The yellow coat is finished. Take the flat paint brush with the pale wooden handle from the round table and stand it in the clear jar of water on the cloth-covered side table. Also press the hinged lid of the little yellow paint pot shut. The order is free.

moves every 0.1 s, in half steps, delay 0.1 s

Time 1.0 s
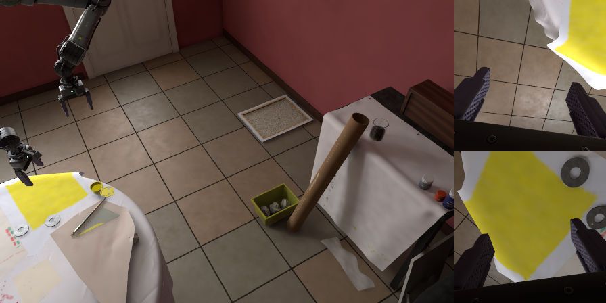C546 R288789502504600504492504400094e206712514 L326760567498600491414493450094e353670641

hold
B500502498
B499506492
B497512483
B496519475
B495525467
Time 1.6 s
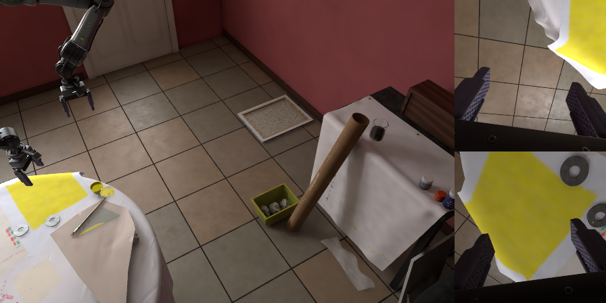C546 R288789502504600503489504401094e207712517 L328760566497600491412493453094e357670639

B494530459
B493535452
B492541446
B492545440
B492549435
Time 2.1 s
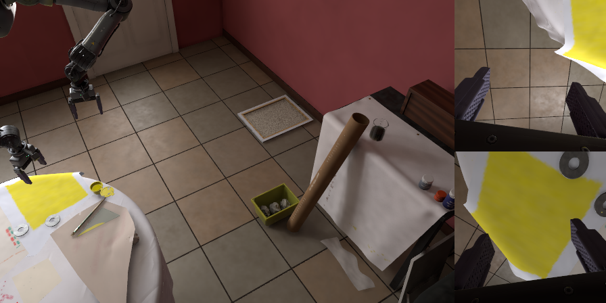C546 R289789504505600503471504404094e211712532 L340760561496600491405493470094e379670628

B491552430
B491555425
B491558422
B490560421
B490560420
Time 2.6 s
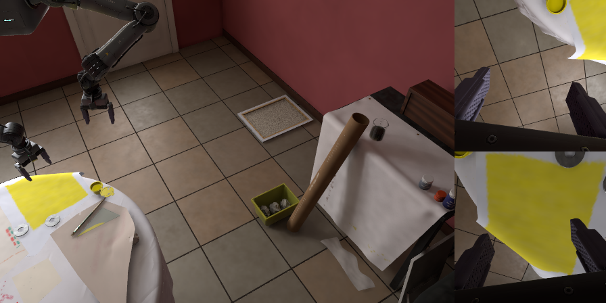C546 R291789507506600501446504416094e223712555 L355760547494600493400493497094e411670602

B491560418
B491561418
B490560420
B490558422
B491556425
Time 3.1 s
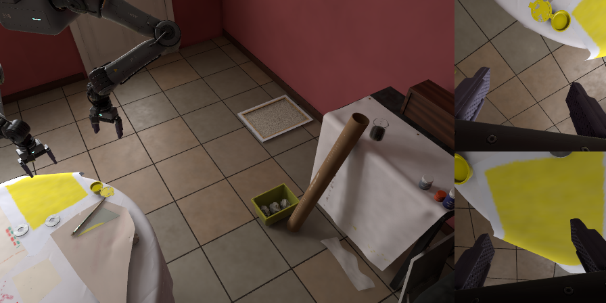C546 R294789510506600499423504437094e244712576 L368760528492600495404493528094e438670563

B492553429
B492549434
B492546439
B492542444
B493537450
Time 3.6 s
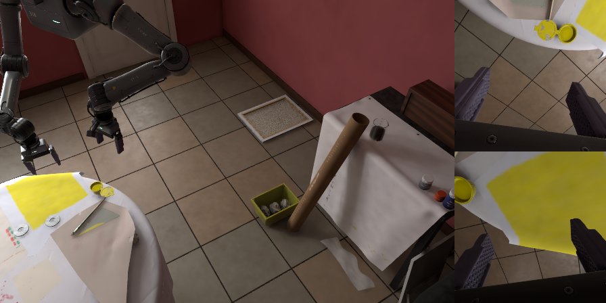C546 R297789511505600498409504458094e267712588 L373760510491600498415493551094e450670524

B494531457
B495525465
B496520473
B497514481
B498508489
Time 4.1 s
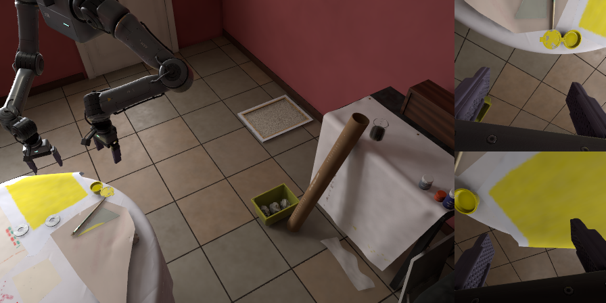C546 R299789512505600497404504472094e281712592 L374760500490600499423493563094e452670501

hold
hold
hold
hold
L494542506500494513477
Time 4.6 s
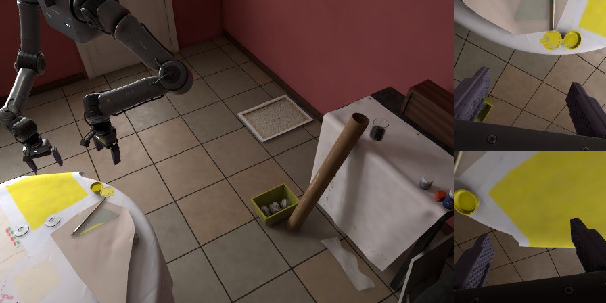C546 R299789512505600497404504473094e282712593 L374760499490600499423493564094e452670498

L490584511498488525460
L493600515497484528460
L493596510495484530460
L493596508493484529500
L495598509493484529460
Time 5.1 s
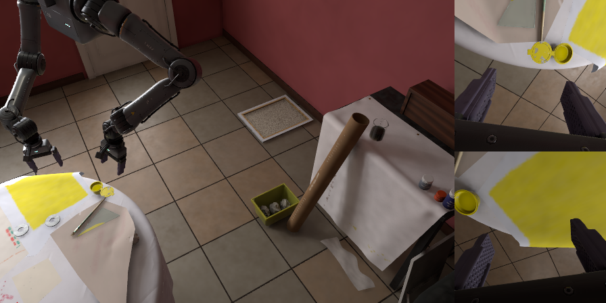C546 R299789512505600497404504473094e282712593 L371782502469595495420476555073e458674511

L493596510495486530460
L492596512495486530460
L492596512495484530460
L494588513496484526460
L496554507497492516460
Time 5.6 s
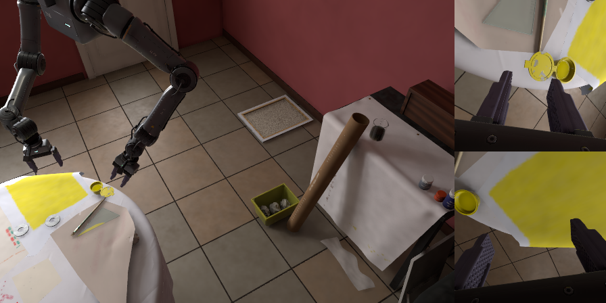C546 R299789512505600497404504473094e282712592 L369808505446583486421457544037e454690529

L497518501498498506470
hold
hold
hold
hold
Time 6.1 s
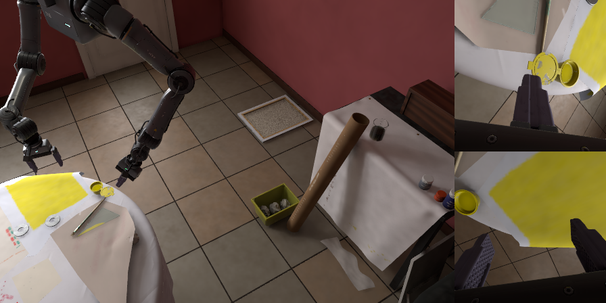C546 R299789512505600497404504473094e282712593 L369813505443580484423453543000e450695533

hold
L497524491
L493550483
L485554481
L486548485
L483542486
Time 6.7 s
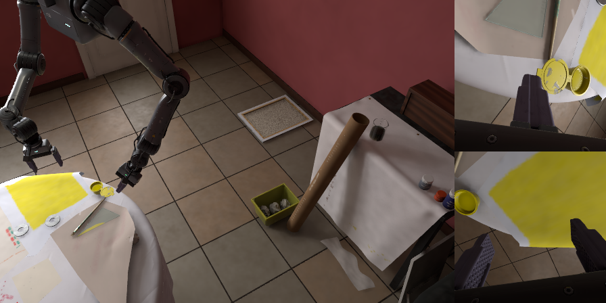C546 R299789512505600497404504473094e282712593 L367821502443580484423453543000e444701533

L480536491
L477532495
L475526498
L479516502
L484502505
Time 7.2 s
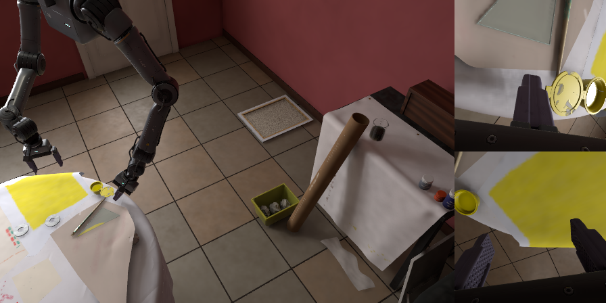C546 R299789512505600497404504473094e282712593 L361831500443580484423453543000e433708532

L492484506500500500500e510496509
L494470504e522488509
L495464503e528484505
L491462503
L485462508
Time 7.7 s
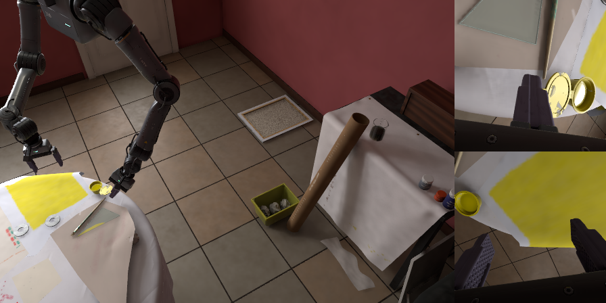C546 R299789512505600497404504473094e282712592 L358826501443580484423453543000e435707533

L477462512
L470466516
L467470519
L464474522
L460480521
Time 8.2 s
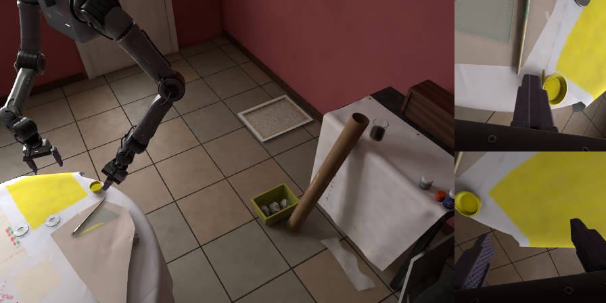C546 R299789512505600497404504473094e282712593 L352816505443580484423453543000e440704535

L456492519
L456504519
L458516518
L462526519
L466530514
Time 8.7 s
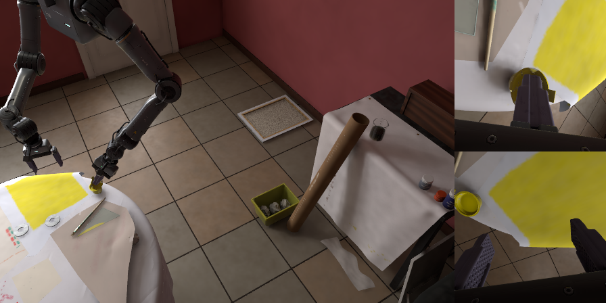C546 R299789512505600497404504473094e282712593 L341815511442580484423453543000e435708537

L470532514
L480530508
L492526504
L499516502
hold
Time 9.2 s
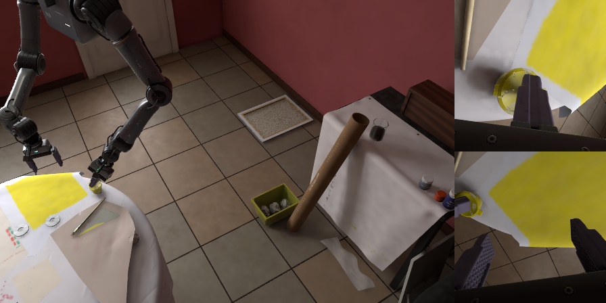C546 R299789512505600497404504473094e282712593 L334823514442580484423453543000e426713539

hold
L504484499e515494505
L506460496499500497510e530488505
L509460480492498491507
L512476464486496485509
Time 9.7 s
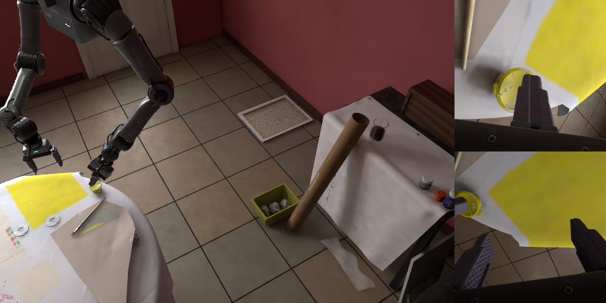C546 R299789512505600497404504473094e282712593 L335819513443580484423454543000e429712540

L513494452480496479500
L516504444476496476512
L517504440477496474500
L520504439475494473513
L521504440475494473500
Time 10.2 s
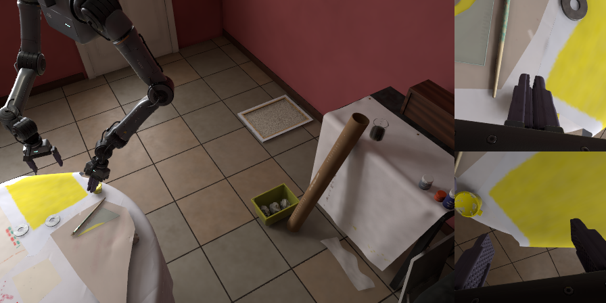C546 R299789512505600497404504473094e282712593 L338817500460585466414478547012e427712538

L520504445478496476500
L511502466486498485500
L504500489
hold
hold
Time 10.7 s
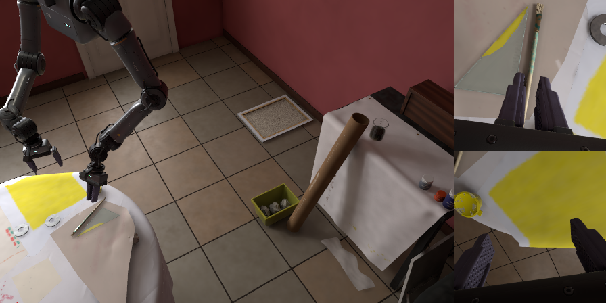C546 R299789512505600497404504473094e282712593 L342818489475584452411500546017e422714536

L494520498
L490540497500498500500
L489544496
L491540495
L495536496
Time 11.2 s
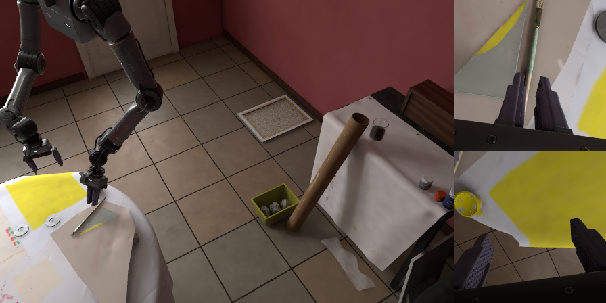C546 R299789512505600497404504473094e282712593 L340824488476584452411500545017e415717536

L496528499
L497524501
L500520500
L500512500
hold
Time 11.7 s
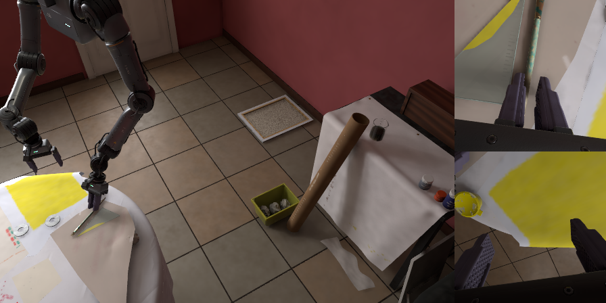C546 R299789512505600497404504473094e282712593 L339832488476584452411500545017e408719536

hold
L500500500500500500492
L500500500500500500492
L500500500500500500492
hold
L500500500500500500495
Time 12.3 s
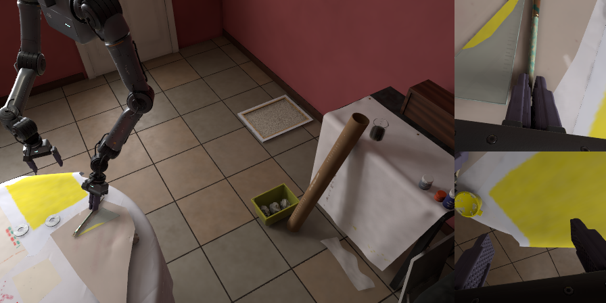C546 R299789512505600497404504473094e282712593 L339832488476584452411500545008e407719536

hold
hold
hold
hold
hold
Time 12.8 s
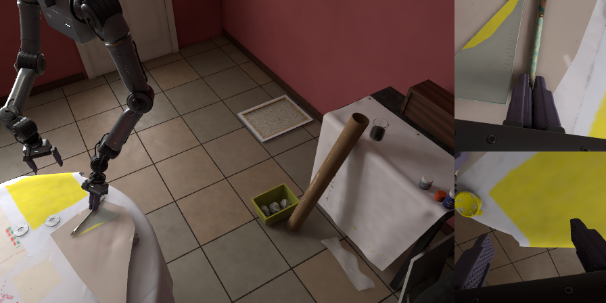C546 R299789512505600497404504473094e282712593 L339832488476584452411500545007e407719536

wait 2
L501476498499498502500e520496509
L501448498499496504500
L503426497497490510500
L502416494493484517500
L511424485491478522500
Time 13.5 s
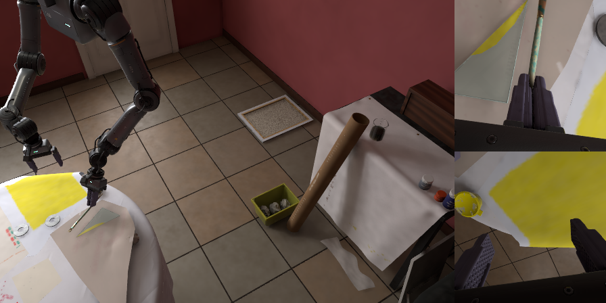C546 R299789512505600497404504473094e282712593 L340822487474583450409497542006e416717537

L521438475490476524500
L530452466490474526500
L534464459491474527500
L537468457491474527500
L539466458490474526500e519492521
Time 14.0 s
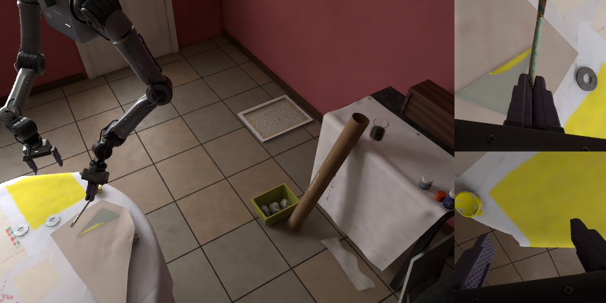C546 R299789512505600497404504473094e282712593 L345806480469572438405478521006e427713541

L538466460490474526500
L538468460490474526500
L539468458490474526500
L538468460491474527500
L538466460491474527500
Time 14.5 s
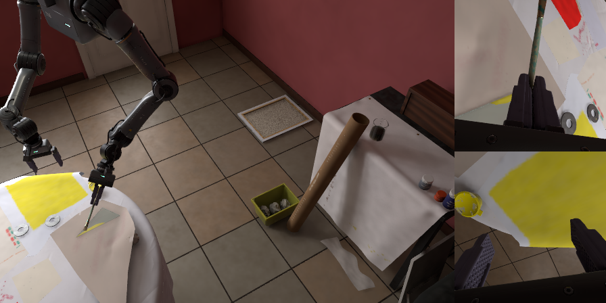C546 R299789512505600497404504473094e282712593 L356797468470558424411455501006e431711545

L538466460490474526500
L540468460490474526500
L540468460490474526500
L541466458490474526500
L541466458491474527500
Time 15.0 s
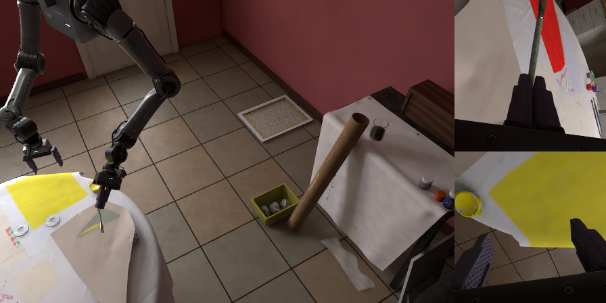C546 R299789512505600497404504473094e282712593 L366788457477544413427434485006e432710548

L542468461491474527500
L542468461490474526500
L540468460490474526500
L540468460491474527500
L541468463492474525500
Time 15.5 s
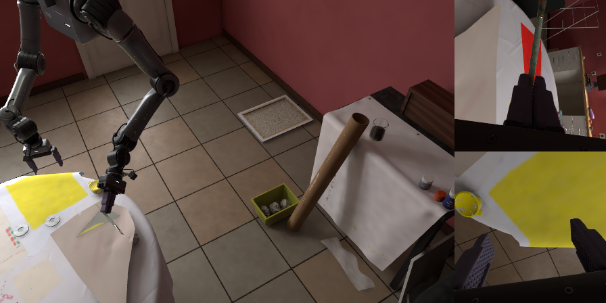C546 R299789512505600497404504473094e282712593 L378779446490532406451416477006e429712551

L541468463490474524500
L541468463490474526500
L544470462491474527500
L544470462491474527500
L541468463491474527500
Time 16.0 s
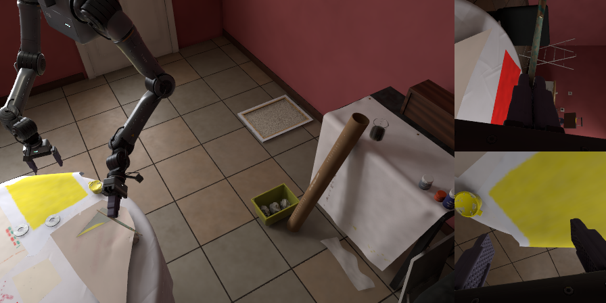C546 R299789512505600497404504473094e282712593 L389770435506524403480405475006e425714551

L541470465492474525500
L543470463490472526500
L543470463490472526500
L541470463491474527500
L541470463491474527500
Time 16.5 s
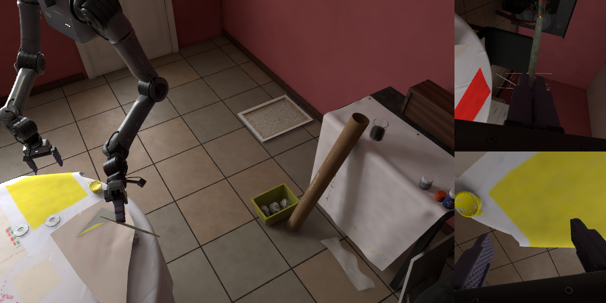C546 R299789512505600497404504473094e282712593 L401762424525520405510402482006e417717548

L543470465492474525500
L543470465492474525500
L543470465490474526500
L541472465490474526500
L541472465491474527500
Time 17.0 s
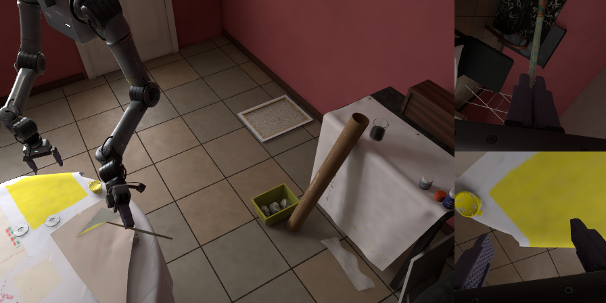C546 R299789512505600497404504473094e282712593 L412754414543521412537407496006e410719542

L541472465491474527500
L541472465491474527500
L540472467491474527500
L540472467492474525500
L540472467492474525500
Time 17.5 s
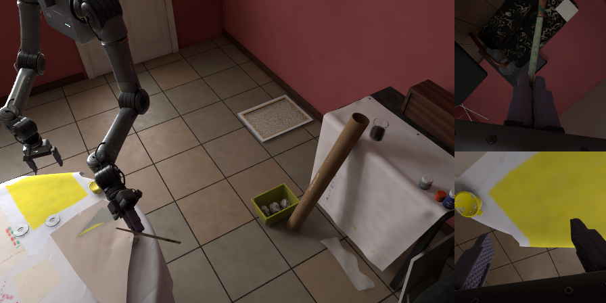C546 R299789512505600497404504473094e282712593 L423746404557527423558420515006e401719530

L538472466491474527500
L538474466490474526500
L540474467490474526500
L540472467491474527500
L538474466491474527500
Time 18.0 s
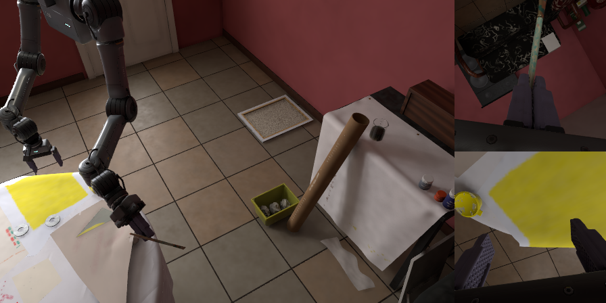C546 R299789512505600497404504473094e282712593 L434739395567536435570439538006e393714514

L538474466491474527500
L535476469492476525500
L521484480495486515500
hold
hold
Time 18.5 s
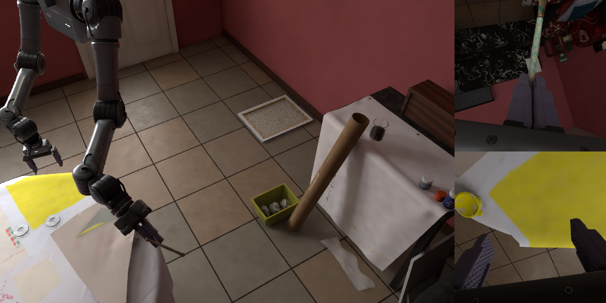C546 R299789511505600497404504473094e282712593 L443732386570548447571458556006e389705498

L499500502
hold
B502502504
B505505510
B509509516
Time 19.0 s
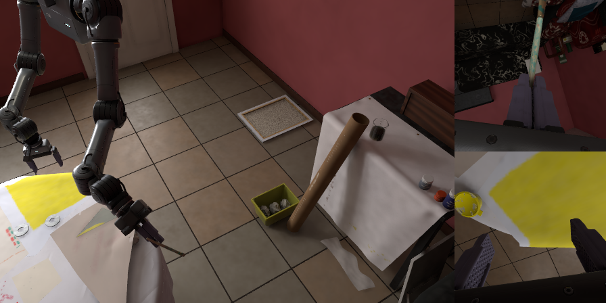C546 R299789512505600497404504472094e282712592 L444733387570548448571458556006e389705498

B513514523
B516518530
B519521537
B522525542
B525529548
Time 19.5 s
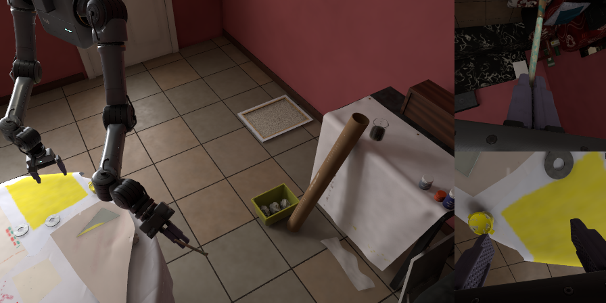C546 R309789496505600498407504463094e285712574 L465733386575548454565458563006e400705491

B527532553
B529535559
B532538563
B534540568
B536543572
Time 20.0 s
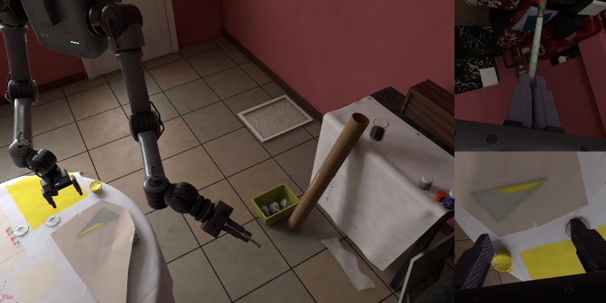C546 R335789466505600499417504444094e295712538 L511733392583548471551458575006e426705481

B537545575
B538547577
B539548579
B541549581
B541550583
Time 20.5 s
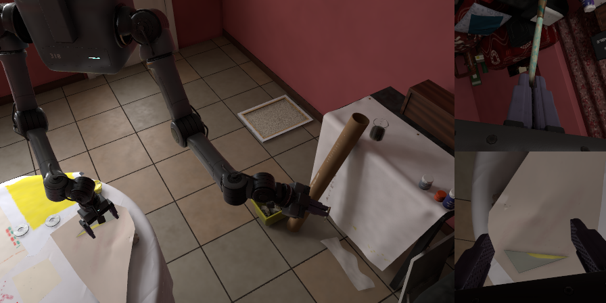C546 R381789435505600500436504423094e322712493 L571733414588548496527458587006e463705475

B541551583
B541551583
B541550583
B540549582
B540549580
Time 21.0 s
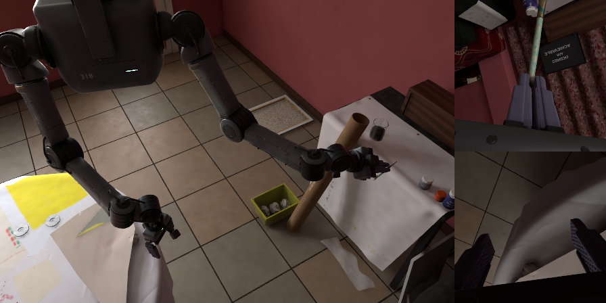C546 R439789418505600502464504407094e364712454 L626733458584548524498458591006e504705482

B539547578
B537545575
B536543571
B534541568
B532538564
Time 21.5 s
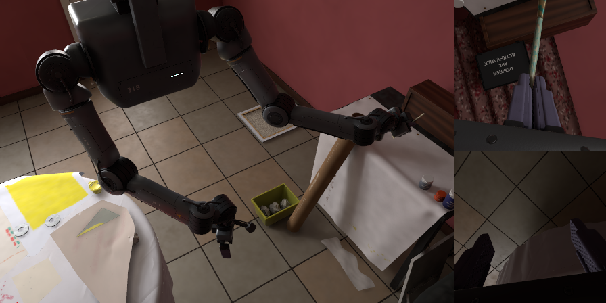C546 R494789420504600504493504400094e413712432 L662733512574548547472458586006e538705500

B530535559
B527532553
B525528548
B522525543
B519521537
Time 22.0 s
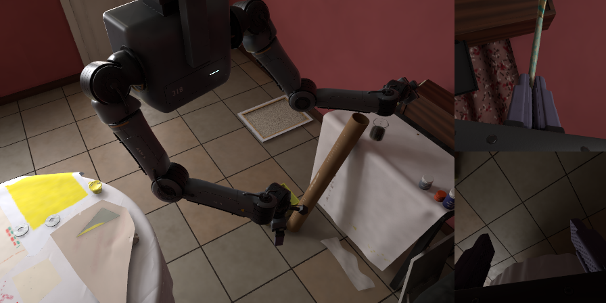C546 R534789431503600504515504401094e452712425 L677732558562548562454458578006e560705519

B516518530
B512514523
B509510517
B506505511
hold
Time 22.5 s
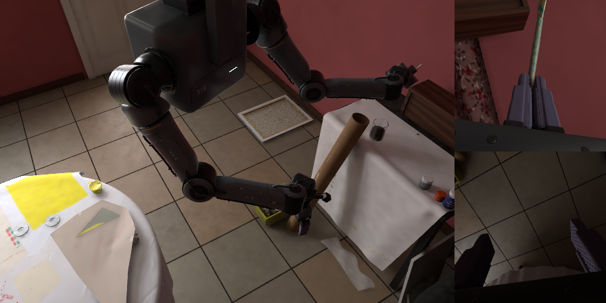C546 R553789440503600505525504403094e472712425 L681733582555548569446458573006e569705530

hold
hold
hold
hold
R500504500 L500504500
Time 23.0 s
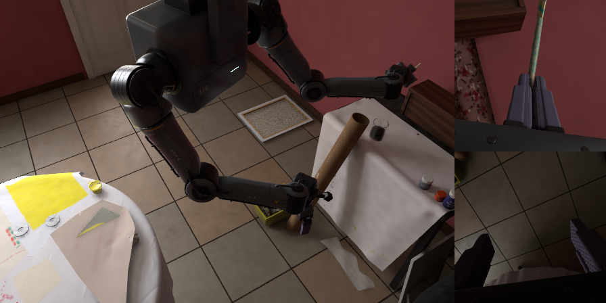C546 R554789440503600505526504403094e473712425 L681733583554548569445458572006e569705530

R500514500e500514500 L500514500e500514500
R500528500e500532500 L500528500e500530500
R498542499e500542500 L498542499e500542500
R500550500e501542498 L500550500e500542500
R500552500e501540496 L500552500e500542500
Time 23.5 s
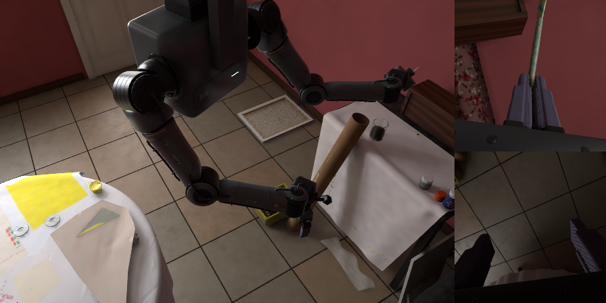C546 R554795440503600505526504403094e473717425 L681739583554548569445458572006e569711530

R500546500e501540498 L500546500e500540500
R500540500e500540500 L500542500e500540500
R500538500e500540500 L500540500e500540500
R500538500e500540500 L500538500e500540500
R500538500e500540500 L500538500e500540500
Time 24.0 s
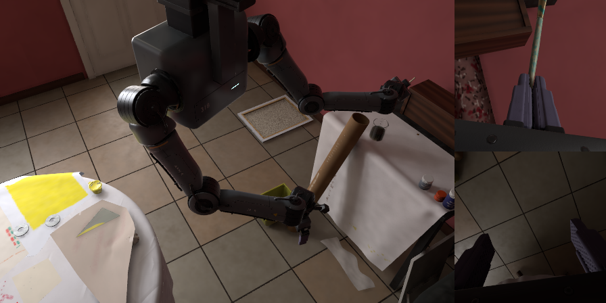C546 R554807440503600505526504403094e473728425 L681751583554548569445458572006e569722530

R500538500e500540500 L500538500e500540500
R500538500e500540500 L500538500e500540500
R500538500e500540500 L500538500e500540500
R500536500e499540502 L500536500e500540500
R500528500e498542506 L500526500e502538501
